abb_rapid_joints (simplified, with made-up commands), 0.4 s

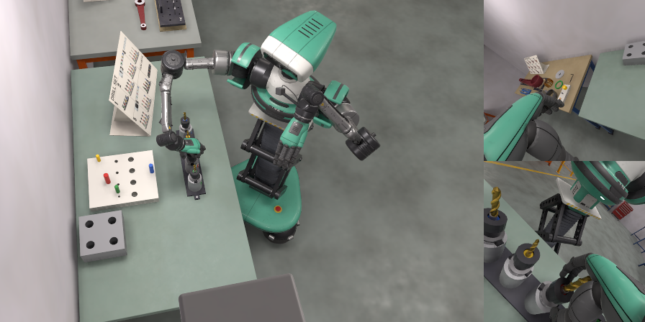R joints 107 56 -114 92 -48 90 67, 403 -246 138, 0 0 -100, -79 61 0, 51, tips 15 14 124, 24 80 125, 6 79 125, -10 41 65, -22 39 60. L joints 120 38 -59 92 82 -114 50, 438 153 538, 0 0 -100, -100 0 0, 96, tips 15 12 123, 21 -106 124, 4 -106 125, -13 -107 122, -28 -104 102. Torso joints 313. Base. Camera 1299 337 1834, -49 -19 -85, -47 88 8
T_ROB_R: MoveAbsJ [106.8,56.0,-114.5,91.7,-48.2,90.3,66.6], v10, fine, tool0;
T_ROB_R: g_MoveTo 50.6;
T_ROB_R: Set_thumb [14.5,14.0,124.3];
T_ROB_R: Set_index [24.1,79.9,125.1];
T_ROB_R: Set_middle [5.7,79.2,125.0];
T_ROB_R: Set_ring [-10.3,40.8,65.3];
T_ROB_R: Set_little [-21.7,38.9,59.8];
T_ROB_L: MoveAbsJ [120.1,37.9,-59.3,91.9,82.0,-114.3,50.1], v10, fine, tool0;
T_ROB_L: g_MoveTo 96.0;
T_ROB_L: Set_thumb [15.0,12.0,123.1];
T_ROB_L: Set_index [21.1,-105.7,124.2];
T_ROB_L: Set_middle [4.0,-106.2,125.3];
T_ROB_L: Set_ring [-12.5,-106.9,121.5];
T_ROB_L: Set_little [-28.1,-104.4,102.2];
Set_torso [312.9];
Set_base [0.0,0.0,0.0];

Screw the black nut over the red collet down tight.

T_ROB_R: MoveAbsJ [106.7,44.4,-114.9,91.7,-61.8,106.5,30.9], v150, fine, tool0;
T_ROB_R: g_MoveTo 51.1;
T_ROB_R: Set_thumb [14.6,14.1,124.3];
T_ROB_R: Set_middle [5.7,79.3,125.0];
T_ROB_R: Set_ring [-10.3,39.8,66.0];
T_ROB_R: Set_little [-21.4,38.9,59.9];
T_ROB_L: MoveAbsJ [119.7,37.9,-58.9,92.2,81.8,-114.5,50.2], v10, fine, tool0;
Set_torso [314.4];
Set_base [0.0,0.1,0.0];
